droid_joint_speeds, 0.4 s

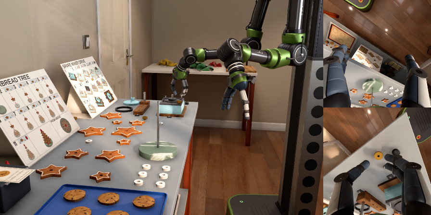R joints -6 5 82 -30 -59 -128, 545 -222 909, 0 0 -100, -80 60 0, 34, tips 0 -26 146, 12 25 147, -12 25 147. L joints 30 -9 109 -40 -94 -102, 336 446 983, 0 0 -100, -39 92 0, 126, tips 0 75 145, 12 -74 147, -12 -74 147. Torso joints 816. Base. Camera 574 1664 1302, 4 -97 -25, -100 -4 1

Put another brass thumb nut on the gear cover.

[0.00, 0.04, -0.25, -0.07, 0.18, 0.13, 0.73, 0.000, 0.000, 0.000, 0.000, 0.000, 0.000, 0.000, 0.000, 0.000, 0.00, 0.00, 0.00, 0.00, 0.00, 0.00, 0.00, 0.000, 0.000, 0.000, 0.000, 0.000, 0.000, 0.000, 0.000, 0.000, 0.000, 0.000, 0.000, 0.000]
